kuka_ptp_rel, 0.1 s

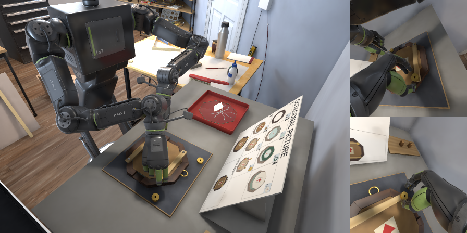R joints 48 14 -39 81 2 -102 69, 599 -180 69, 0 0 -100, 74 -68 0, 34, tips 15 22 125, 23 71 125, 6 71 125, -10 40 65, -22 40 57. L joints 72 23 -88 102 61 -53 20, 441 -57 67, 0 0 -100, -46 89 0, 34, tips 15 -22 124, 24 -71 125, 6 -71 125, -10 -41 63, -21 -39 59. Torso joints 461. Base. Camera 879 -453 632, -50 59 -64, 74 67 4

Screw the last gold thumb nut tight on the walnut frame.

R: PTP_REL {A1 -0.26, A2 3.68, A3 -0.18, A4 2.00, A5 5.67, A6 5.25, A7 -7.24}
R: GRIP(33.9)
R: SET_little({little_x -0.1, little_y 0.0, little_z 1.0})
L: PTP_REL {A1 0.25, A2 -0.78, A3 0.77, A4 -1.84, A5 -3.26, A6 -2.14, A7 6.15}
L: GRIP(33.5)
